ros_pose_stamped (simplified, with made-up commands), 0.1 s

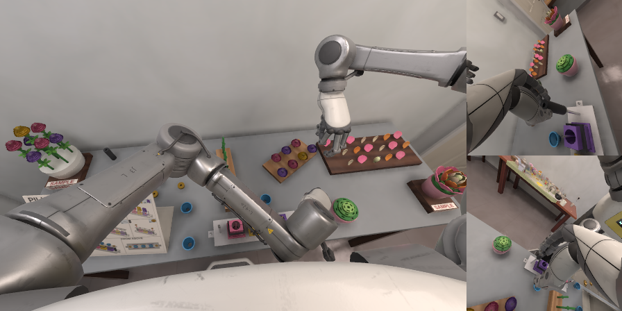R 452 -322 340, 0 0 -100, -100 -1 0, 58, tips 13 14 134, 26 88 136, 7 88 135, -11 44 71. L 306 -260 182, 23 12 -96, -50 86 -1, 16, tips 16 -35 134, 26 -69 135, 7 -67 135, -11 -47 60. Base. Head -6 55. Camera 127 -12 785, 56 -6 -82, -11 -99 0
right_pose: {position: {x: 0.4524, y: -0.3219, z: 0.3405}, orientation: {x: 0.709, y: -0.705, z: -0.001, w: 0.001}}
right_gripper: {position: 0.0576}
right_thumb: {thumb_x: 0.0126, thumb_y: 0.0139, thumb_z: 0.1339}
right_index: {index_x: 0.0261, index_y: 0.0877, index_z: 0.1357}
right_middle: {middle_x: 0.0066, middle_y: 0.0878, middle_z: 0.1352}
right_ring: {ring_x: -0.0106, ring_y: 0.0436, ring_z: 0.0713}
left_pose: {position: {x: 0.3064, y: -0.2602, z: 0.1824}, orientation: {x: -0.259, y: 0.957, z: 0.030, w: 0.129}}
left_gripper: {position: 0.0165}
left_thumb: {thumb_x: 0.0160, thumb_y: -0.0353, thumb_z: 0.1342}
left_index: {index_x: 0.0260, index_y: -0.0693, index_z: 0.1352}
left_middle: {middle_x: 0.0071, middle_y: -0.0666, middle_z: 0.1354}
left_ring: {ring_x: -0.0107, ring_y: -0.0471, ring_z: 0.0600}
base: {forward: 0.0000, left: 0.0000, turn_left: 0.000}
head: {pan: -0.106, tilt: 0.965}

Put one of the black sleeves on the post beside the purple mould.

right_pose: {position: {x: 0.4523, y: -0.3215, z: 0.3406}, orientation: {x: 0.709, y: -0.705, z: -0.001, w: 0.002}}
right_gripper: {position: 0.0581}
right_thumb: {thumb_x: 0.0120, thumb_y: 0.0132, thumb_z: 0.1339}
right_index: {index_x: 0.0261, index_y: 0.0879, index_z: 0.1357}
right_ring: {ring_x: -0.0106, ring_y: 0.0435, ring_z: 0.0714}
left_pose: {position: {x: 0.3053, y: -0.2591, z: 0.1734}, orientation: {x: -0.260, y: 0.957, z: 0.025, w: 0.127}}
left_gripper: {position: 0.0017}
left_thumb: {thumb_x: 0.0170, thumb_y: -0.0462, thumb_z: 0.1312}
left_index: {index_x: 0.0247, index_y: -0.0636, index_z: 0.1342}
left_middle: {middle_x: 0.0068, middle_y: -0.0609, middle_z: 0.1333}
left_ring: {ring_x: -0.0107, ring_y: -0.0472, ring_z: 0.0600}
base: {forward: 0.0000, left: 0.0001, turn_left: 0.000}
